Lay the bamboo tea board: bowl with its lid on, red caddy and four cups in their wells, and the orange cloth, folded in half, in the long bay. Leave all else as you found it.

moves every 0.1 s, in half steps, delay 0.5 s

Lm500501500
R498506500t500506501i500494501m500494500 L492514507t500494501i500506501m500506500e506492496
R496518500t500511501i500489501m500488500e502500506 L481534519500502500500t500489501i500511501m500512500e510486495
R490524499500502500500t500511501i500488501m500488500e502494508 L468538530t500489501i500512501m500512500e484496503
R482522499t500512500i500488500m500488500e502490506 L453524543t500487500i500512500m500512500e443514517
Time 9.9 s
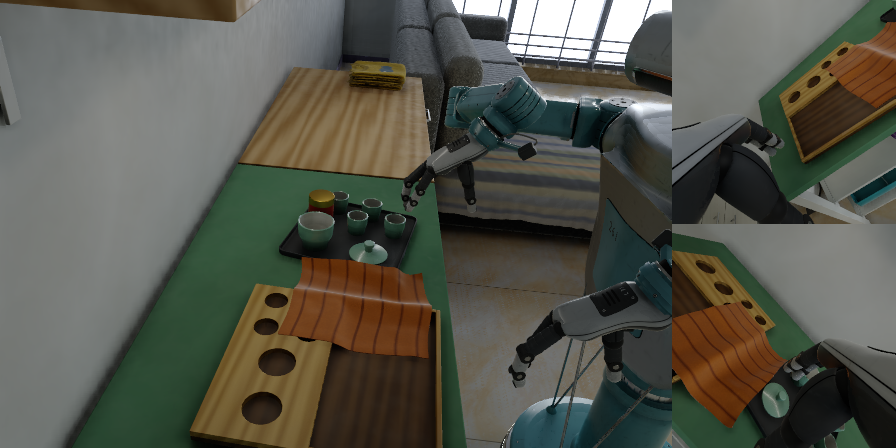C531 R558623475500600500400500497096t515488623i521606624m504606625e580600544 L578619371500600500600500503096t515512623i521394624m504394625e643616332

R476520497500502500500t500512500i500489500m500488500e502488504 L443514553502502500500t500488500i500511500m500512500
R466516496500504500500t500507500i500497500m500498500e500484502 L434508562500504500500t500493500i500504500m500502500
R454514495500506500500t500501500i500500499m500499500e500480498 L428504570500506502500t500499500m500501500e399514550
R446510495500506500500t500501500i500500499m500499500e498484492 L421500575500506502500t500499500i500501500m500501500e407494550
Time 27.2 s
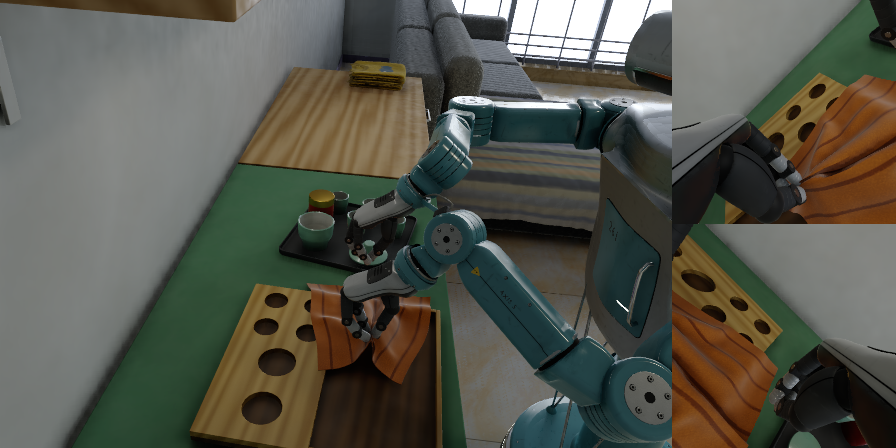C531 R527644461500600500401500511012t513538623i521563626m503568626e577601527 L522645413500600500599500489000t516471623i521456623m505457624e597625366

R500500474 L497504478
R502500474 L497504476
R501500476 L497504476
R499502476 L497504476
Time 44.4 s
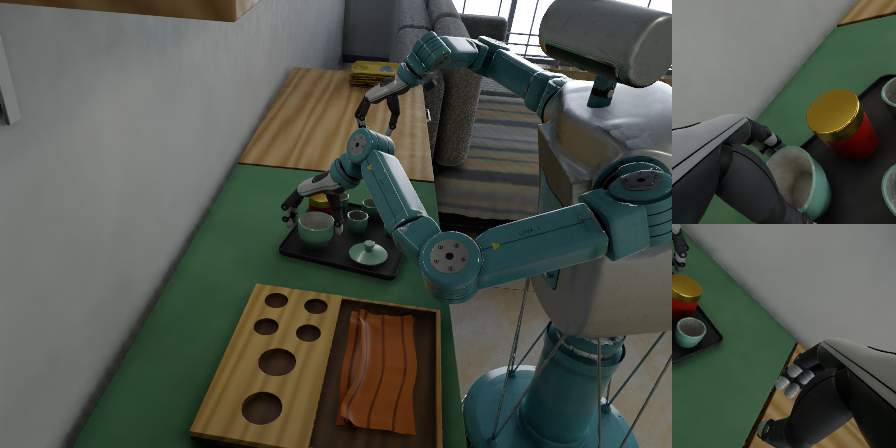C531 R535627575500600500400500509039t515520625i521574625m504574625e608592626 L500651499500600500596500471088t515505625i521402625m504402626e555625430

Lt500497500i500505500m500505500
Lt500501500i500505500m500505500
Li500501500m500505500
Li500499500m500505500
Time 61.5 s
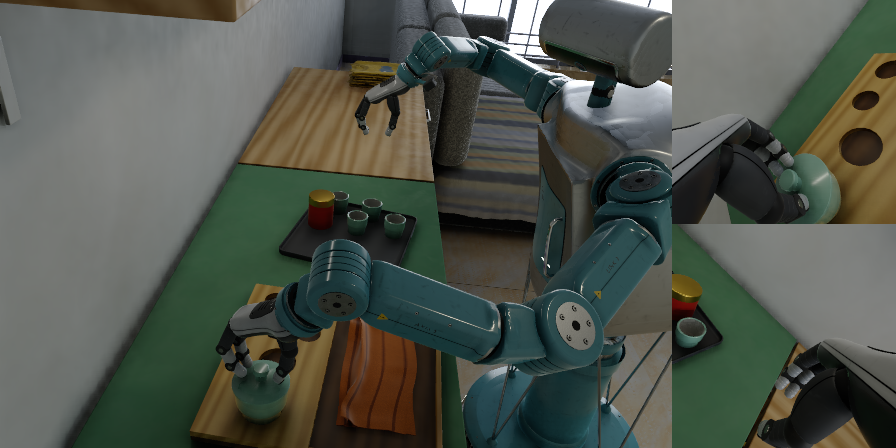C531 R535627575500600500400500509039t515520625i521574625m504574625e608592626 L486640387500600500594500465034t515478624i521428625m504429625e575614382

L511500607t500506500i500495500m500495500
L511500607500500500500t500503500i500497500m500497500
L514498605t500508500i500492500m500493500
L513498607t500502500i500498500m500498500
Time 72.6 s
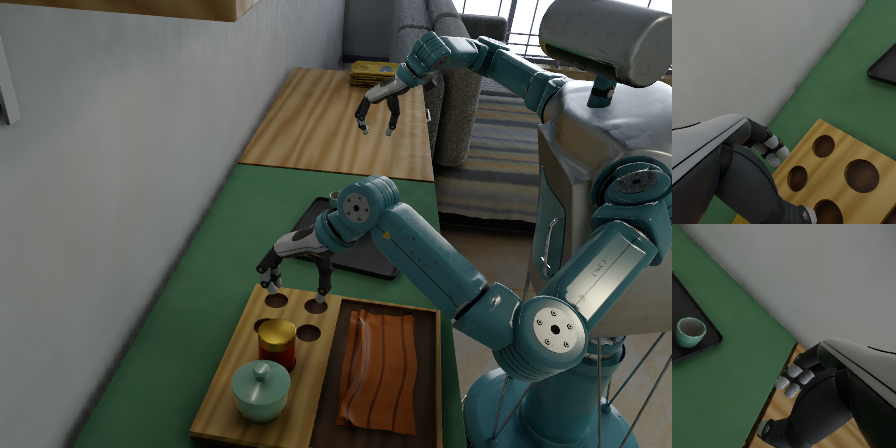C531 R535627575500600500400500509039t515520625i521574625m504574625e608592626 L496640433499600499595500467062t515491624i521414626m504414625e574620385

L532500604500502500500i500499500
L534500604500504500500
L534500604
L532498604
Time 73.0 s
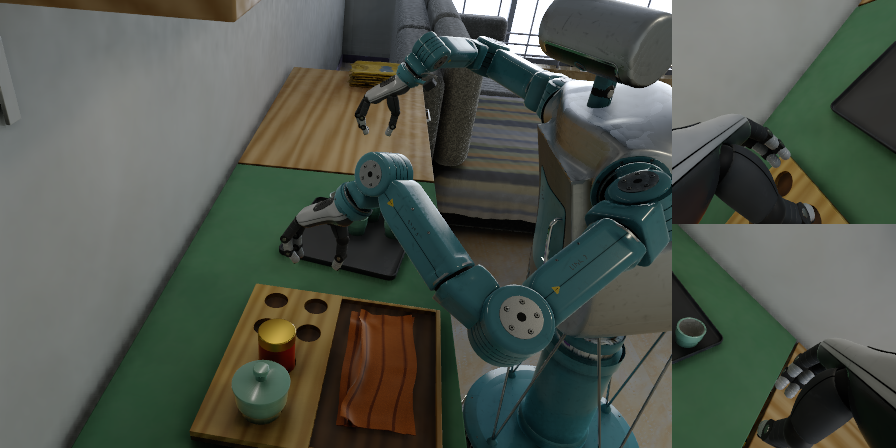C531 R535627575500600500400500509039t515520625i521574625m504574625e608592626 L503640456500600500594500466055t516487624i521417626m504416625e568622393

L532500604500502500500
L532502604500504500500e479494579
L532508602e485492577
L530516594e488482567
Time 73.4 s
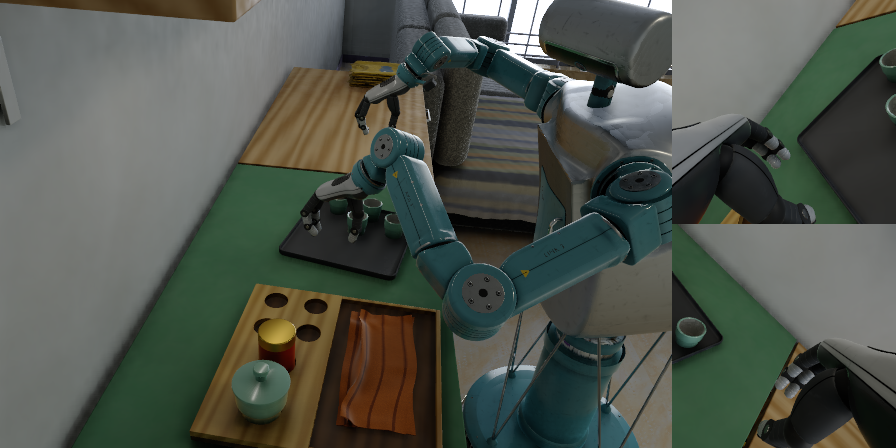C531 R535627575500600500400500509039t515520625i521574625m504574625e608592626 L511640479500600500593500464058t515489624i521417626m504416625e560624407

L524528570e495490546
L513534543
L505526518
L502510506
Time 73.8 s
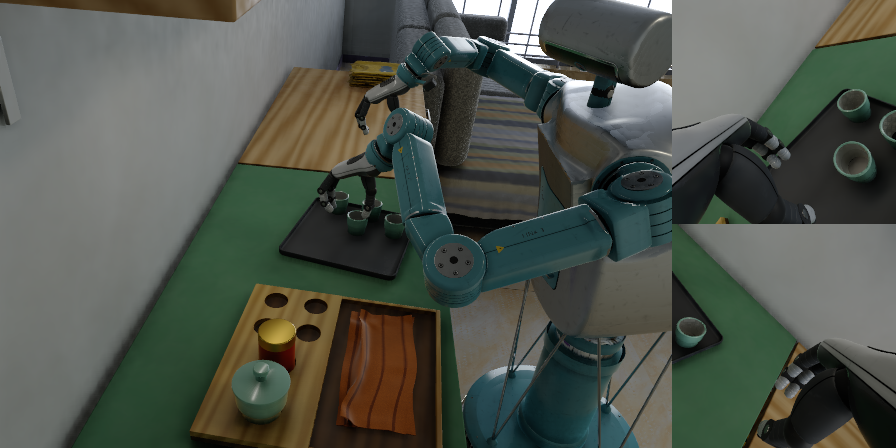C531 R535627575500600500400500509039t515520625i521574625m504574625e608592626 L518641501500600500593500462058t515489624i521416626m504416625e555624425

hold
hold
L500518496
L502534494
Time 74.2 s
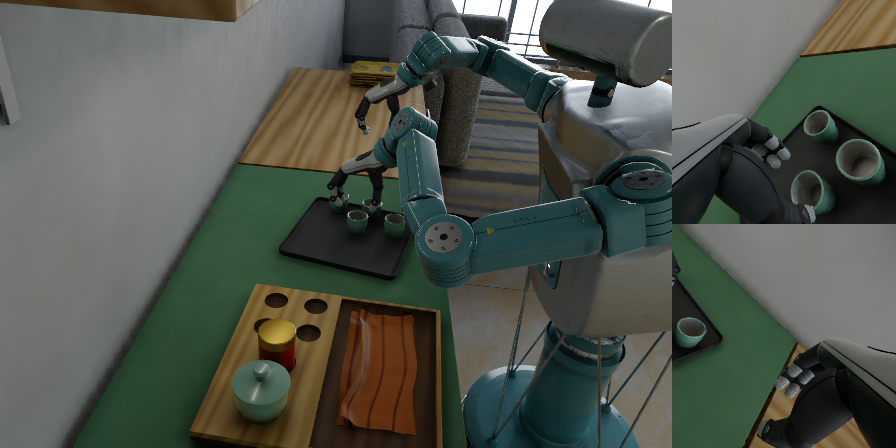C531 R535627575500600500400500509039t515520625i521574625m504574625e609592626 L522647515500600499593500462058t515489624i521416626m504416625e554622437

L502540494
L500534498
L500522500
hold
hold
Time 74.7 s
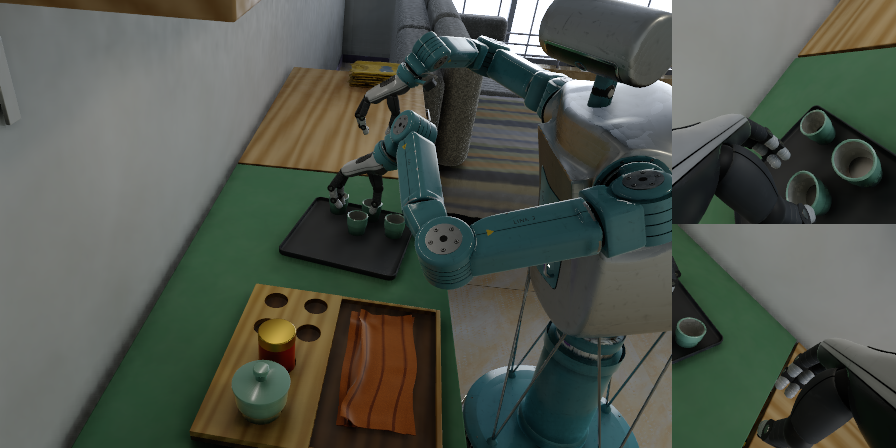C531 R535627575500600500400500509039t515520625i521574625m504574625e609592626 L522648515500600500593500462058t515489624i521416626m504416625e554624437

Lt500497500i500503500m500503500
Lt500495500i500505500m500505500
Lm500505500
Lt500496500i500505500m500505500
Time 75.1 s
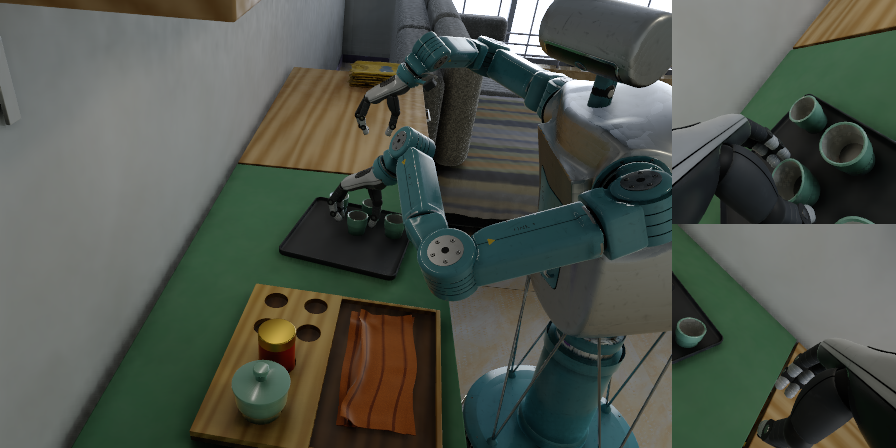C531 R535627575500600500400500509039t515520625i521574625m504574625e609592626 L522655514500600500593500462058t515489624i521416626m504416625e556628435

Lt500496500i500505500m500505500
Lt500496500i500505500m500505500
Lt500496500i500505500m500505500
Lt499496500i500506500m500505500
Lt499500500i500503500m500505500
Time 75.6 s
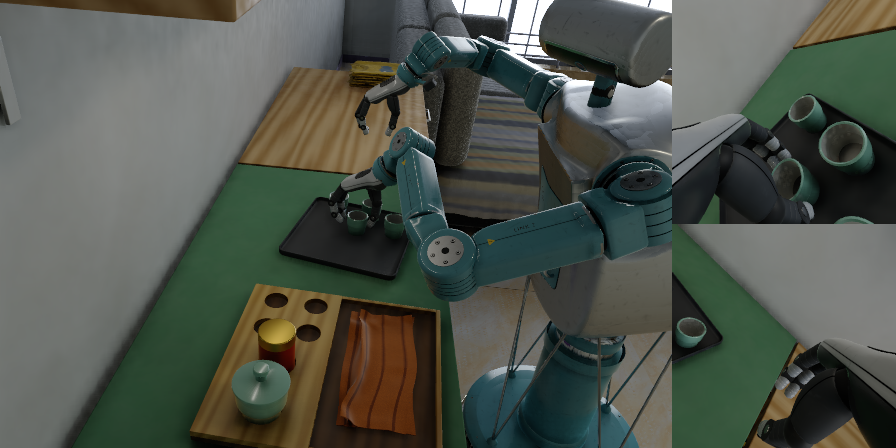C531 R535627575500600500400500509039t515520625i521574625m504574625e609592626 L522656514500600500593500462050t516486624i521420626m504421625e556628435

Li500500499m500505500
Lt501494499i500504499m500501499
Lt501483497i500510498m500502499
Lt502480496i500512498m500503498
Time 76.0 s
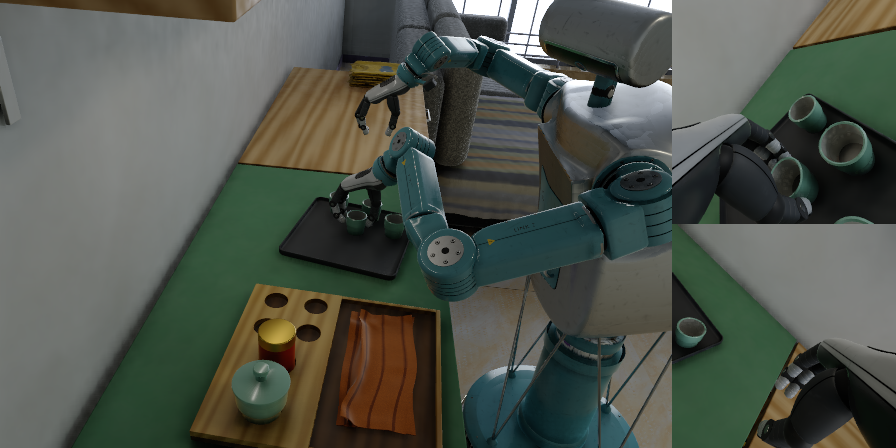C531 R535627575500600500400500509039t515520625i521574625m504574625e609592626 L522656514500600500593500462041t516482625i521426626m504426625e556628435

Lm500505499
Li499513497m500506498
Lt502482496
hold
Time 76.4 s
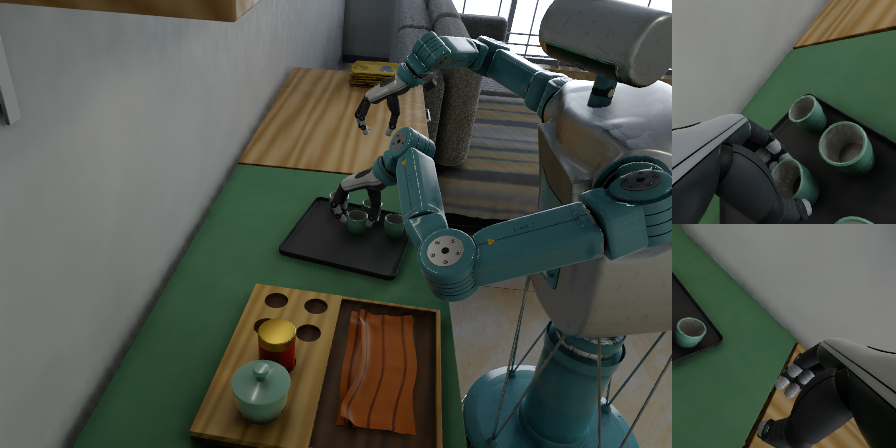C531 R535627575500600500400500509039t515520625i521574625m504574625e609592626 L522656514500600500593500462039t515483625i521428625m504430626e556628435

Lt502481496
Li499514497
L500496498t502480495m501507498
L496474494
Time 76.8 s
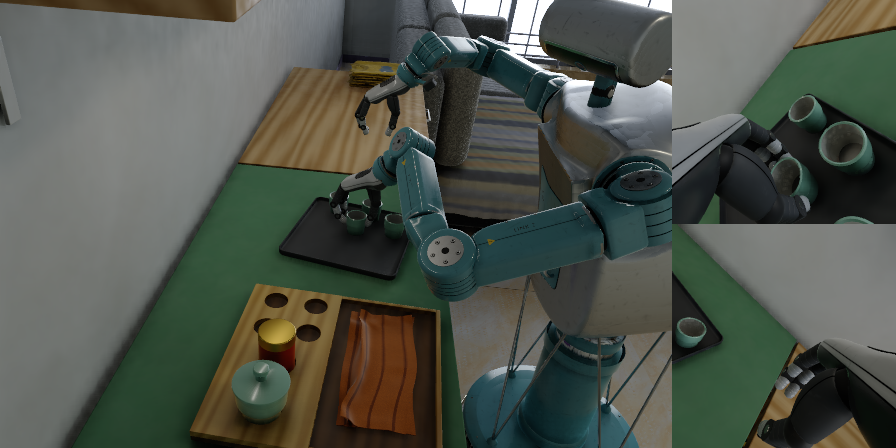C531 R535627575500600500400500509039t515520625i521574625m504574625e609592626 L522656514500600500593500462036t515480624i522429625m504429625e556628435

L493448486t502479495i499515496
L482440461m500507498
L470446434t502478495e491470447
L461466415i499516496e500478430
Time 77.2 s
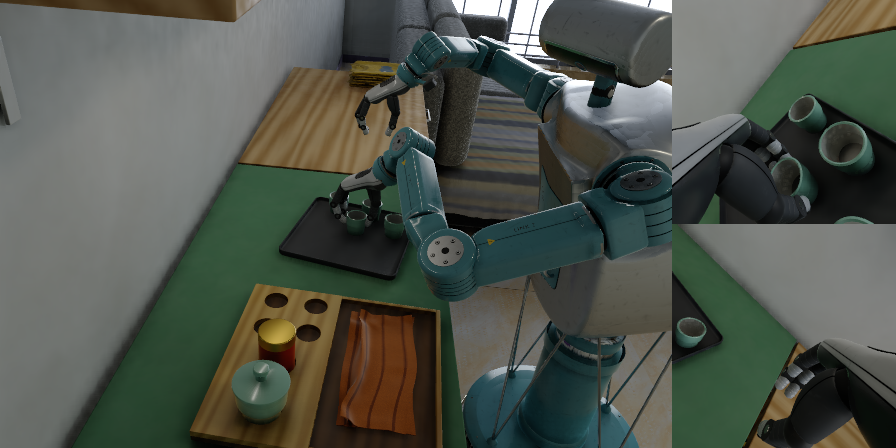C531 R535627575500600500400500509039t515520625i521574625m504574625e609592626 L522656514500600500593500462036t515480624i521429625m504429625e556628435

L458484409t502477494e509490424
L456496405t502476494i499517496e517496425
L456500405m501507498
L456500405
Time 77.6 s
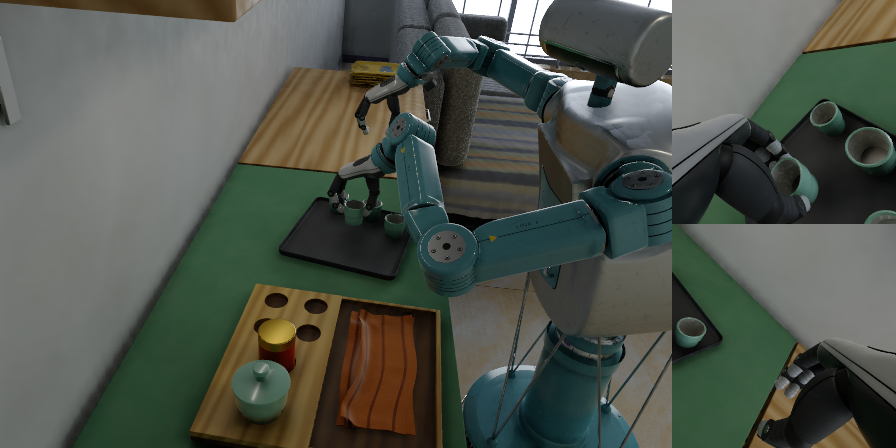C531 R535627575500600500400500509039t515520625i521574625m504574625e609592626 L519645508500600500593500462035t515480624i521429625m504430625e554624433

L456500405
L456500403
L456500403
L456500405
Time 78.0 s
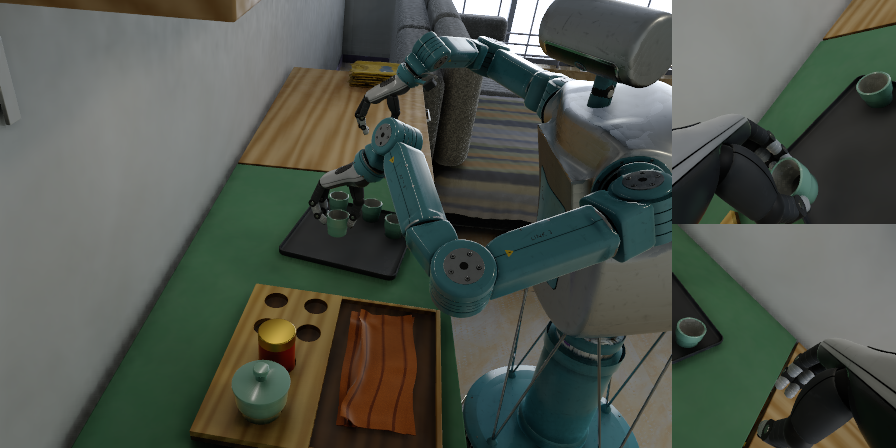C531 R535627575500600500400500509039t515520625i521574625m504574625e609592626 L510642488500600500593500462035t515480624i521429626m504430625e556621417

L456500405500498500500
L456502405
L456502405
L456506407e511486477
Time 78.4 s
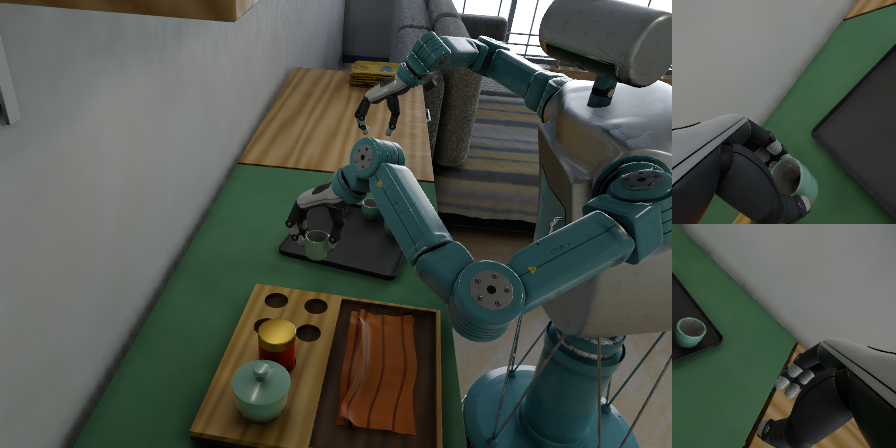C531 R535627575500600500400500509039t515520625i521574625m504574625e609592626 L500642467500600500593500462035t515480624i521429626m504430625e561620403

L459514413e509488481
L470526434
L482532461
L493524482
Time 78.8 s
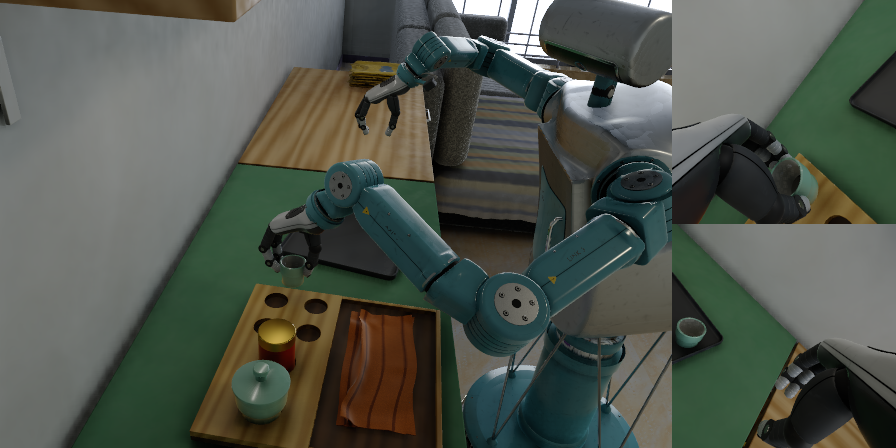C531 R535627575500600500400500509039t515520625i521574625m504574625e609592626 L490642446500600500593500463035t515480624i521429626m504430625e565618395

hold
hold
hold
L498506502
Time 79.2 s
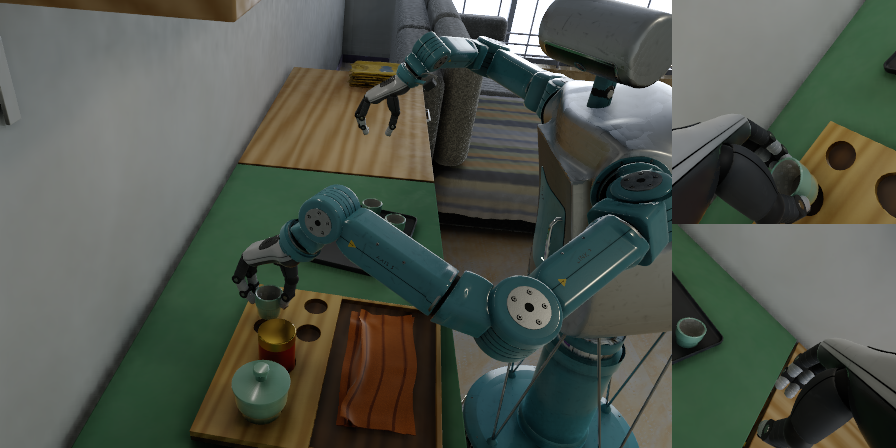C531 R535627575500600500400500509039t515520625i521574625m504574625e608592626 L483646430500600500593500463035t515480624i521429626m504430625e567617391

L498514502
L500516502
L500516500
L500516500
L500516500
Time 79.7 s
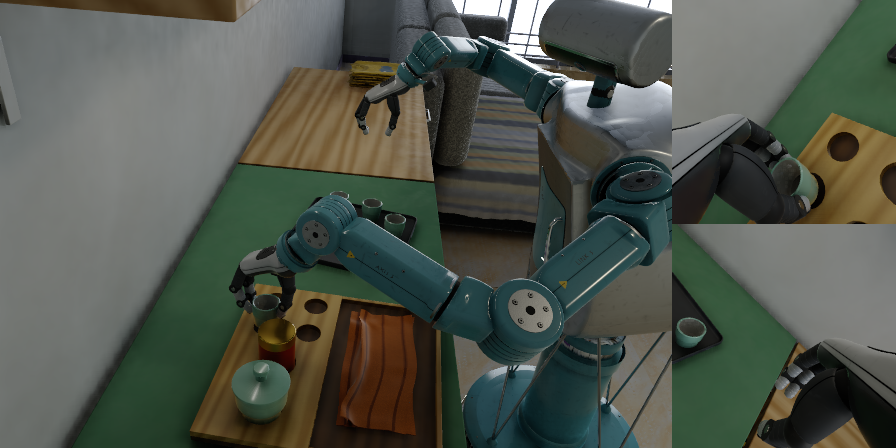C531 R535627575500600500400500509039t515520625i521574625m504574625e608592626 L482648429500600500593500463035t515480624i521429626m504430625e568618391

hold
L500502500
hold
hold
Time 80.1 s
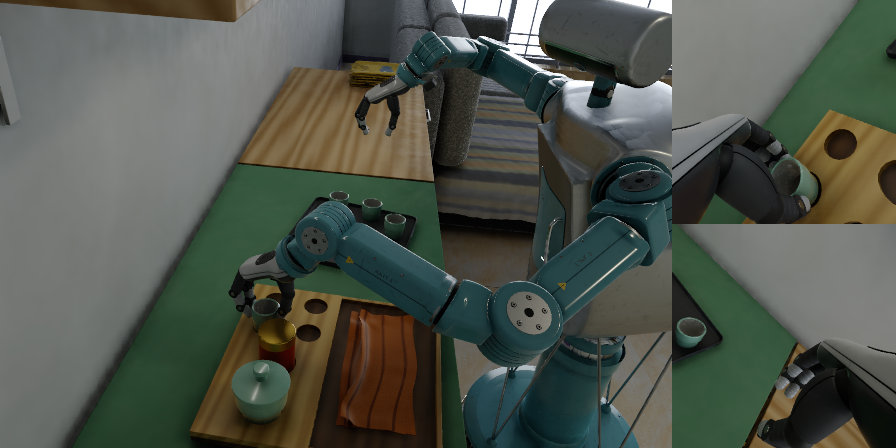C531 R535627575500600500400500509039t515520625i521574625m504574625e608592626 L482651429500600500593500463035t515480624i521429626m504430625e568619391

Lt501488498i499509498m500504499
Lt501500500i500501500m500501500
Lt500501500i500499500m500499500
Lt500501500i500498500m500498500
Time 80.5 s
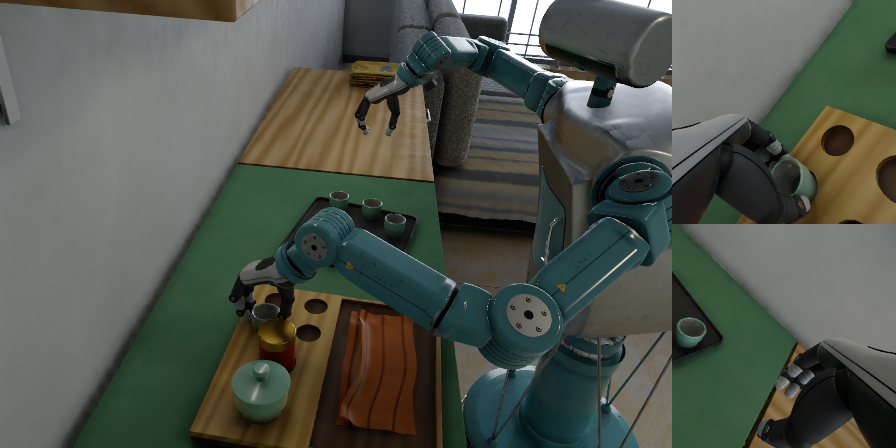C531 R535627575500600500400500509039t515520625i521574625m504574625e608592626 L482653429500600500593500463035t515480624i521429626m504430625e569620391

Lt500501500i500498500m500497500
Lt500502500i500497500m500497500
Lt500508500i500491500m500491500
hold
Lt500504500
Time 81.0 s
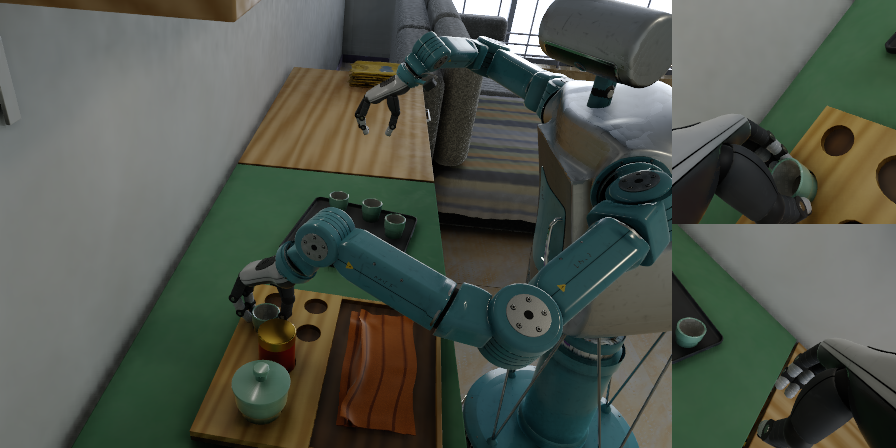C531 R535627575500600500400500509039t515520625i521574625m504574625e608592626 L482653429500600500593500463038t516482625i521428626m504429625e569620391

hold
Lm500499500
hold
L502488506
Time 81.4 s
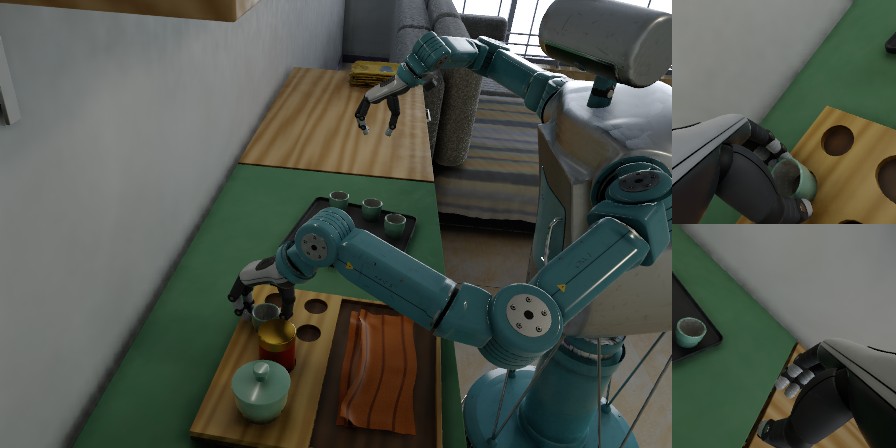C531 R535627575500600500400500509039t515520625i521574625m504574625e608592626 L482654429500600500593500463045t515485625i521424626m504425625e569620391

L505466516
L512454541500502500500
L520460569
L525474590500504500500
L528488598500508500500
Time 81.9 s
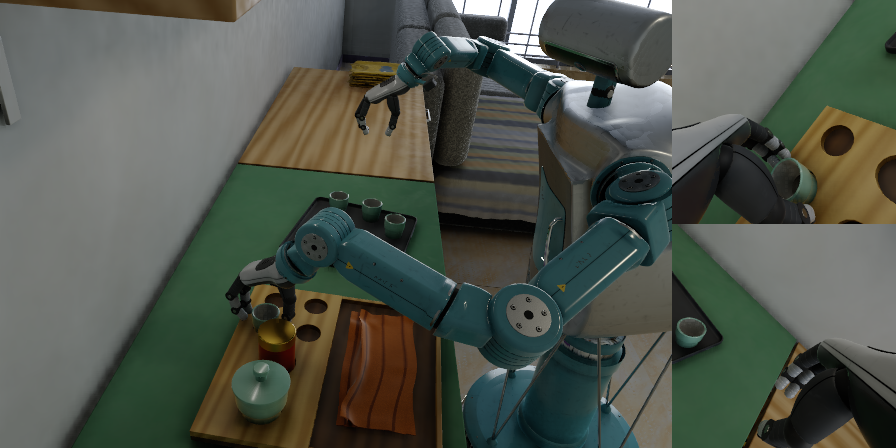C531 R535627575500600500400500509039t515520625i521574625m504574625e608592626 L482654429500600500593500463055t515489625i521418626m504418625e569620391

L530498600500510498500m500499500
L528500600500510498500e478502539
L528500602500512500500t500501500i500499500
L528498602502512500500m500499500
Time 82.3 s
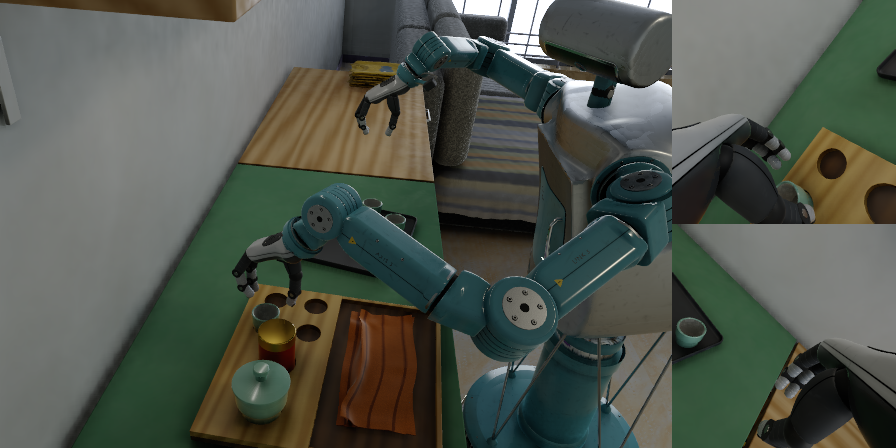C531 R535627575500600500400500509039t515520625i521574625m504574625e608592626 L485646438500600500593500462055t515489625i521418626m504418625e566618393

L530500602502514500500
L530500600500514500500
L530500600500514500500
L528500600500512500500
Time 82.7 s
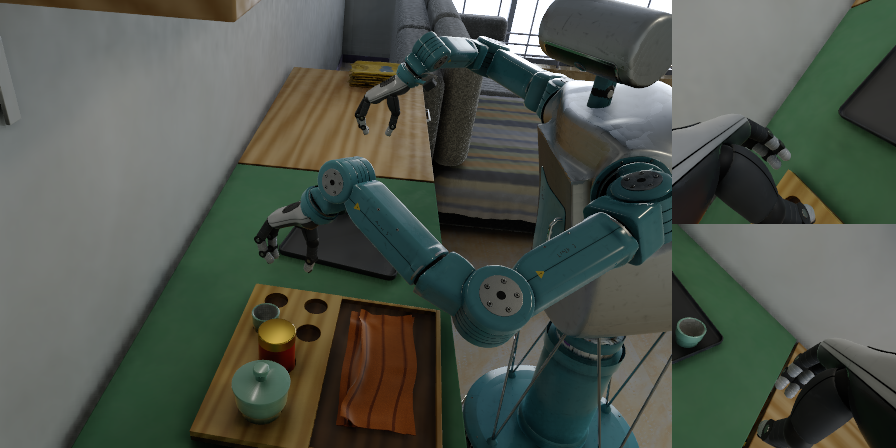C531 R535627575500600500400500509039t515520625i521574625m504574625e608592626 L491644459500600500590500456056t515489625i521418626m504418625e562619401

L528500600500512500500
L528500600500512500500e486492567
L530500600500512500500e490490568
L530498600502510500500e494492572
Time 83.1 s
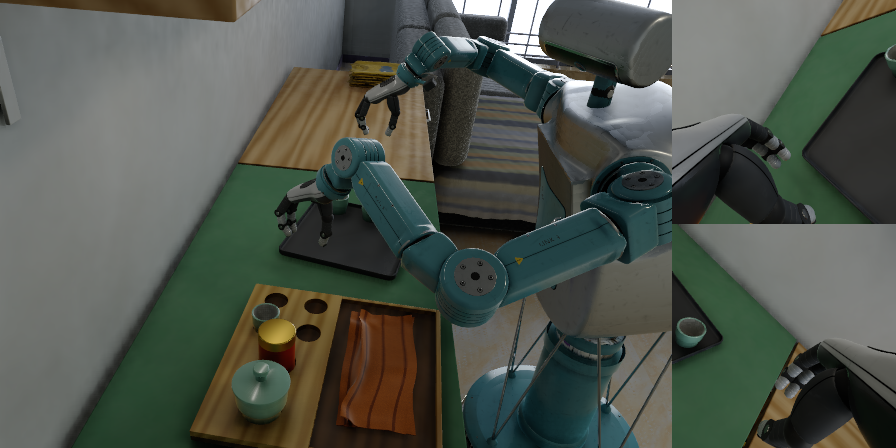C531 R535627575500600500400500509039t515520625i521574625m504574625e608592626 L497644481500600500585500448057t515489625i521417626m504417625e557620412

L528502600502508500500
L528504598500506500500
L525508586
L518514563502502502500e505494548
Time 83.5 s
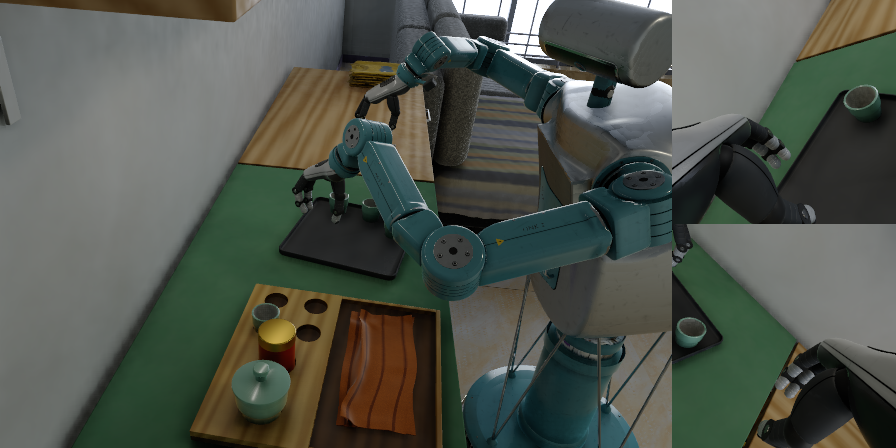C531 R535627575500600500400500509039t515520625i521574625m504574625e608592626 L504644503500600499580499440057t515489625i521417626m504417625e553620427

L512516539e503494524
hold
L502502502500500500500
L500500500
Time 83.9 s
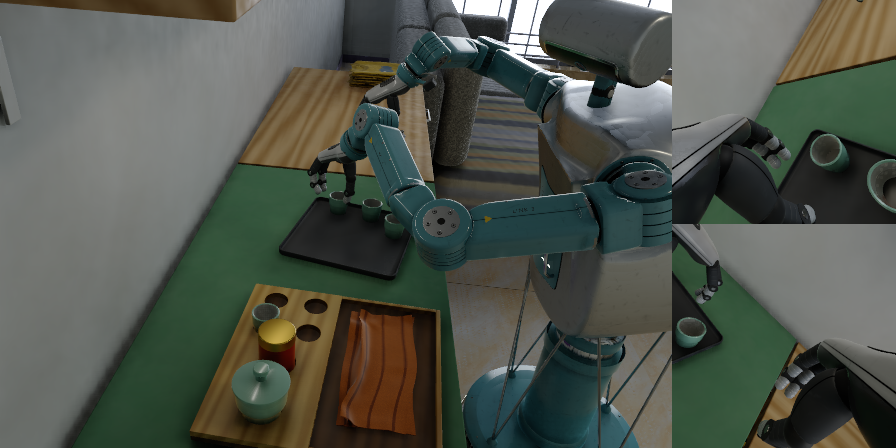C531 R535627575500600500400500509039t515520625i521574625m504574625e608592626 L510645525501600500576499435057t515489625i521417626m504417625e553618444

hold
hold
L500516504
L497534510e502506502
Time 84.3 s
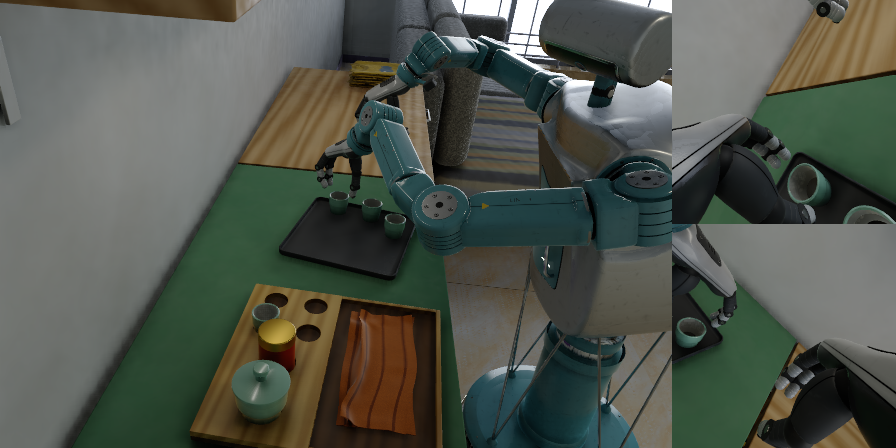C531 R535627575500600500400500509039t515520625i521574625m504574625e608592626 L513647534500600500575500434057t515489625i521417626m504417625e554617451

L498540508e500500498
L500534502e500504496
L500522500e500506496
hold
hold
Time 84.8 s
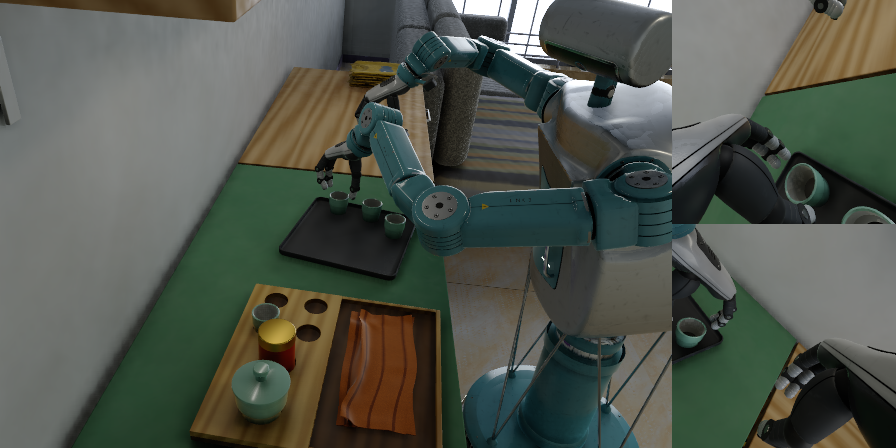C531 R535627575500600500400500509039t515520625i521574625m504574625e609592626 L513649535500600500575500434057t515489625i521417626m504417625e554617451

Lt500497500i500502500m500503500
Lt500495500i500504500m500505500
Li500504500m500505500
Lt500496500i500505500m500505500
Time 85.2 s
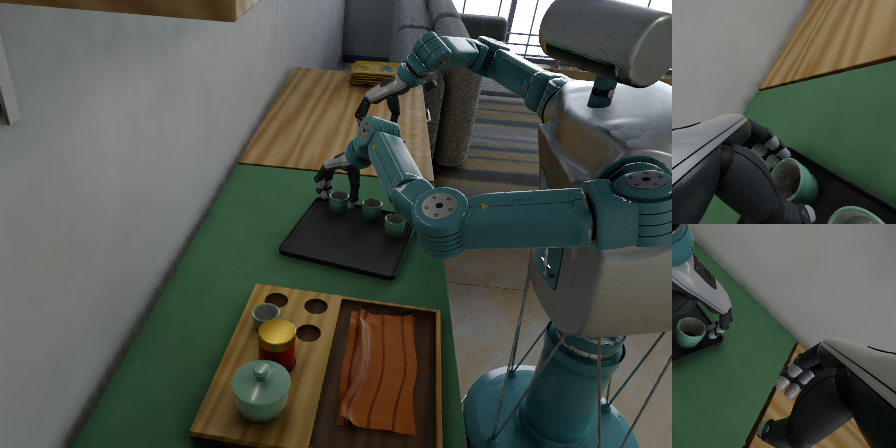C531 R535627575500600500400500509039t515520625i521574625m504574625e608592626 L512656536500600500575500434057t515489625i521417626m504417625e554618451

Lt500496500i500505500m500505500
Lt500496500i500506500m500505500
Lt500496500i500506500m500505500
Lt500496500i500507500m500505500
